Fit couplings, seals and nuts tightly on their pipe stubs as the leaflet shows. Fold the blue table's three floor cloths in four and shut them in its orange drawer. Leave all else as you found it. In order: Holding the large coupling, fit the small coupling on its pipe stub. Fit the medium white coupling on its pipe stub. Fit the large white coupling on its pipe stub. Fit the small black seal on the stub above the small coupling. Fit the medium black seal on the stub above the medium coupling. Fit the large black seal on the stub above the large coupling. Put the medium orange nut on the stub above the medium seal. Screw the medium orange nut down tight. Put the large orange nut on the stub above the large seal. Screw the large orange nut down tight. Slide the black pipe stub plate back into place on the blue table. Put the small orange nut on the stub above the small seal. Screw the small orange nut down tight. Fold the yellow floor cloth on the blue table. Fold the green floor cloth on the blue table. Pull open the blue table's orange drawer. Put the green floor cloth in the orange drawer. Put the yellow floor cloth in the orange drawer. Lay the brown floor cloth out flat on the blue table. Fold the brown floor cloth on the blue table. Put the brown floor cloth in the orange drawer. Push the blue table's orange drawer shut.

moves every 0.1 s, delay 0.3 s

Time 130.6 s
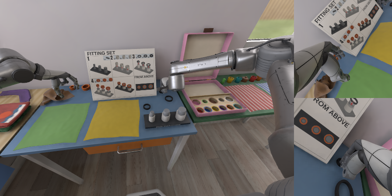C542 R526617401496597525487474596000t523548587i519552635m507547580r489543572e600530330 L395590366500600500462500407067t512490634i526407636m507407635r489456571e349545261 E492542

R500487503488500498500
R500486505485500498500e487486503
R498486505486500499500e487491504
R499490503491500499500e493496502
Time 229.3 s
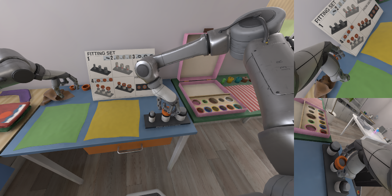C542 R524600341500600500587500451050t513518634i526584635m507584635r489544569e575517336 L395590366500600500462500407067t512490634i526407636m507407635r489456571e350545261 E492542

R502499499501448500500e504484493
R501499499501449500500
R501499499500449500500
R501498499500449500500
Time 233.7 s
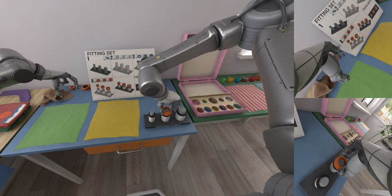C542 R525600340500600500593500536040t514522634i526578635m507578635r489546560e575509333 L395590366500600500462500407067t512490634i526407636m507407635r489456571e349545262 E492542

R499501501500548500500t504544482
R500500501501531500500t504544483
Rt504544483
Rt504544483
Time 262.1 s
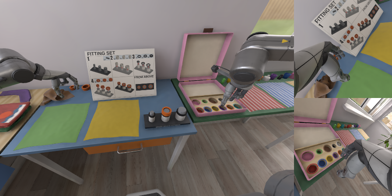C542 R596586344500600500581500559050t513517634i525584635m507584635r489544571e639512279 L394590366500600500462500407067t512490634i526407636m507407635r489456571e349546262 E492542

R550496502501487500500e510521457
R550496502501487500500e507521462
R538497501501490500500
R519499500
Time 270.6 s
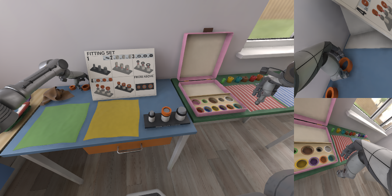C542 R629584346500600500560500580050t513517634i525584635m507584635r489544571e649527245 L387616412498599510440507421048t513481634i527418635m507417635r489454560e376565301 E492542

R500499499 L501477489t505455484
L502478484499499499500t505455484
L503482475498497499500t505455484
L504485465498495499500t505455484
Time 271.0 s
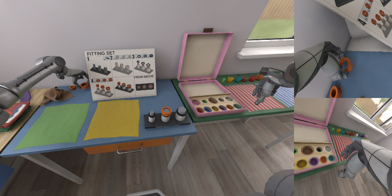C542 R629584346500600500560500580050t513517634i525584635m507584635r489544571e649527245 L387609409498599511440507421048t513482634i527418635m507417635r489454560e373561298 E492542

L505486457498495499500t505455484
L505487454497494499500t505455484e474487463
L505488454497494498500t505455484
L505488455497494498500t505455484
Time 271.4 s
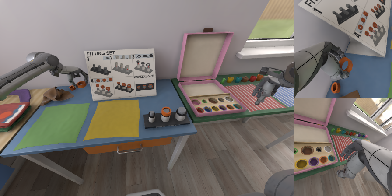C542 R630584346500600500560500580050t513517634i525584635m507584635r489544571e649527245 L389601400498600509443506418048t513481634i527418635m507417635r489454560e364557289 E492542

L506488455497494498500t505455484
L507487456497494499500t505455484
L509488458497494499500t505455484
L512489461496494499500t505455484
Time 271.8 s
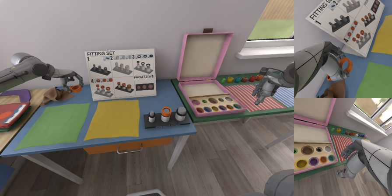C542 R630584346500600500560500580050t513517634i525584635m507584635r489544571e649527245 L391597381499600506451505413048t513481634i527418635m507417635r489454560e354552273 E492542

L517491466497495499500t505455484
L523492470497495499500t505455484
L530494475498495499500t505455484
L536495480499495499500t505455484e502498505
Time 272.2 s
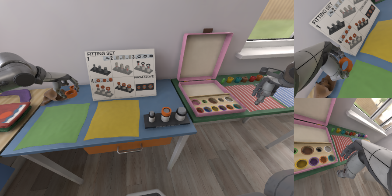C542 R630584346500600500560500580050t513517634i525584635m507584635r489544571e649527245 L395592364499600503459502409048t513481634i527418635m507417635r489454560e348546260 E492542

L542496485499495499500t505455484
L548497489499495499500t505455484
L551498493500495500500t505455484
L552499494500495500500t505455484
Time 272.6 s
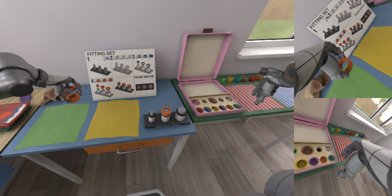C542 R630584346500600500560500580050t513517634i525584635m507584635r489544571e649527246 L407589354499600500466500406048t513481634i527418635m507417635r489454560e348544257 E492542

L552499493500495500500t505455484
L552498493500496500500t505455484
L552499494500496500500t505455484
L552499494500495499500t505455484e533509547
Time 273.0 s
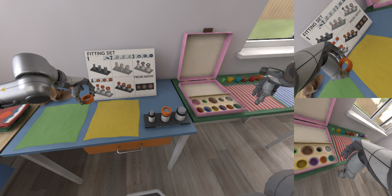C542 R630584346500600500560500580050t513517634i525584635m507584635r489544571e649527245 L428588350500600500473500404048t513481634i527418635m507417635r489454560e352548269 E492542

Re500499501 L552499494500495500500t505455484e536505546
L551498493500496500500t505455484
L552499493500496500500t505455484
L552497494500495500500t505455484
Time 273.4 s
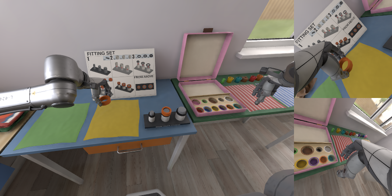C542 R630584346500600500560500580050t513517634i525584635m507584635r489544571e649527245 L450589348500600500480500402048t513481634i527418635m507417635r489454560e363554288 E492542

L551499493500495500500t505455484
L551499493500495500500t505455484
L551499494500495500500t505455484e555494531
L552499495501495499500t505455484e552476526
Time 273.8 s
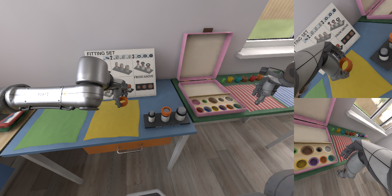C542 R629584346500600500560500580050t513517634i525584635m507584635r489544571e649527245 L472588345500600500487500401048t513481634i527418635m507417635r489454560e381555307 E492542

L550499495501494500500t505455484e552461521
L544499496501491501500t505455484e554458516
L541501497501488502500t505455484e556459512
L540501499501487501500t505455484e558461507
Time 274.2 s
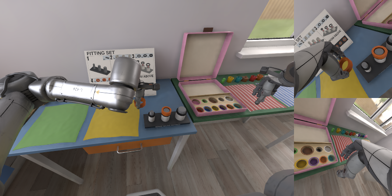C542 R629584346500600500560500580050t513517634i525584635m507584635r489544571e649527245 L493588343500600500495500400048t513481634i527418635m507417635r489454560e403551320 E492542

L540501499501487501500t505455484e559462502
L539501499502487502500t505455484e561464497
L540501499502487502500t505455484e562472494
L540501499502487502500t505455484e561481491
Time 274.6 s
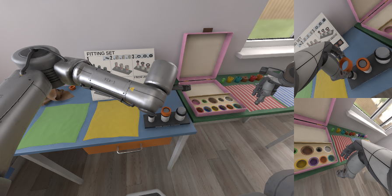C542 R629584346500600500560500580050t513517634i525584635m507584635r489544571e649527245 L512589343497600500511501401048t513481634i527418635m507417635r489454560e427533325 E492542

L540501500501487501500t505455484e559493490
L540501500501487501500t505455484e557502489
L534503499502489501500t505455484
L524505498502492501500t505455484
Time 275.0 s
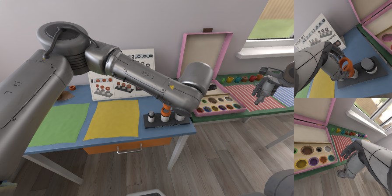C542 R629584346500600500560500580050t513517634i525584635m507584635r489544571e649527245 L528590343493600501530503405048t513481634i527418635m507417635r489454560e452521323 E492542

L513507499501496501500t505455484i496525494
L504509499t505455484
L500508499t505455484
L499504499501500499500t505455484
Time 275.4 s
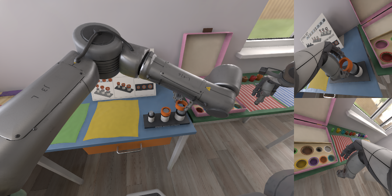C542 R629584346500600500560500580050t513517634i525584635m507584635r489544571e648527245 L542592343491600501545505411048t513481634i527418635m507417635r489454560e471523319 E492542

Lt505454484
Lt505454484
Lt505454484
Lt505454484
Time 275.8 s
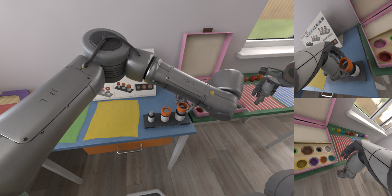C542 R629584346500600500560500580050t513517634i525584635m507584635r489544571e649527245 L544595343490600502546506412048t513482634i526418635m506417635r489454560e474525318 E492542

Lt505454484
Lt505454484
Lt505455484
L498498499t505455484
Lt505454484
Lt505454484
Lt505454484
Lt504454484
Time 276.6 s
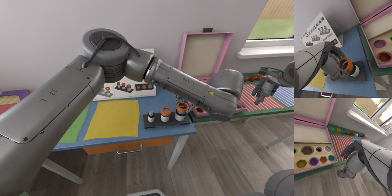C542 R629584346500600500560500580050t513517634i525584635m507584635r489544571e648527245 L544595343491600502546506412048t513482634i526418635m506417635r489454560e473525319 E492542

Lt504455484
L499500499t504455484e504498498
L499501499t504454484e504495497
L499501499499499499500t504454484e503496498
L499502499t504454484
L499502499t504454484
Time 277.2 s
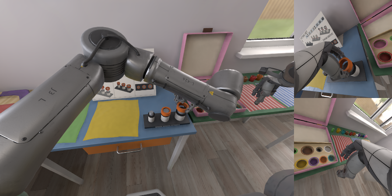C542 R629584346500600500560500580050t513517634i525584635m507584635r489544571e649527245 L544595343491600502546506412048t513482634i526418635m506417635r489454560e473524318 E492542

L499502499t504454484
L499501499t504455484
L499501499t504455484
L499502499t504454484
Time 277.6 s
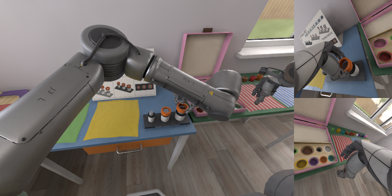C542 R629584346500600500560500580050t513517634i525584635m507584635r489544571e649527245 L544596343492600501547505412048t513482634i526418635m506417635r489454560e474524318 E492542

L500502499t504454484
L500501499t504454484
L499501499t504454484
L499502499t504455484
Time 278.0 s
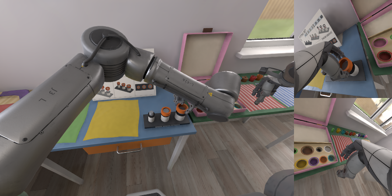C542 R629584346500600500560500580050t513517634i525584635m507584635r489544571e648527245 L544598343491600501547505412048t513482634i526418635m506417635r489454560e474524318 E492542

Lt504455484i497524494
L499501499t504455484m500523493
Lt504455484
Lt504454484
Lt504454484
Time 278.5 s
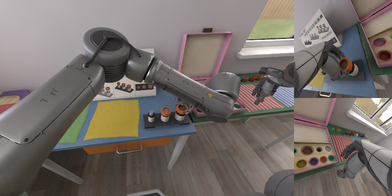C542 R629584346500600500560500580050t513517634i525584635m507584635r489544571e649527246 L544598343492600501547505412048t513482634i525418635m506417635r489454560e474525318 E492542

Lt504454484
Lt503454484
L499501499500502500500t503454484
L499502499500508500500t503454484
L499502499500515500500t503454484
L499502499500520500500t503454484
L499502499500521500500t503454484
L498502499499520499500t503454483
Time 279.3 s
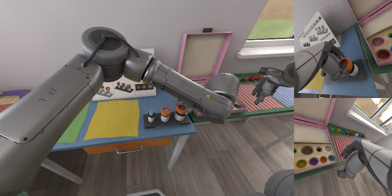C542 R629584346500600500560500580050t513517634i525584635m507584635r489544571e648527246 L544598343491600502540505409048t513482634i525418635m506417635r489454560e473525319 E492542

L498502499499520499500t503454483
L498502499500521500500t503454484
L498502499500521500500t503455484e481499504
L498502499500520500500t503455484
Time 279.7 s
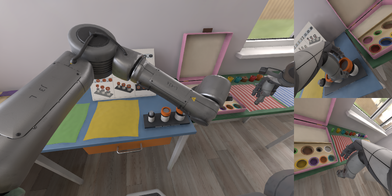C542 R629584346500600500560500580050t513517634i525584635m507584635r489544571e649527246 L544598343493600504513505401048t513482634i525418635m506417635r489454560e465524321 E492542

L498502499500520500500t503454484
L498502499499520500500t503455484i498524494
L498502499499521500500t503455484
L498502499500521500500t503455484e480502503
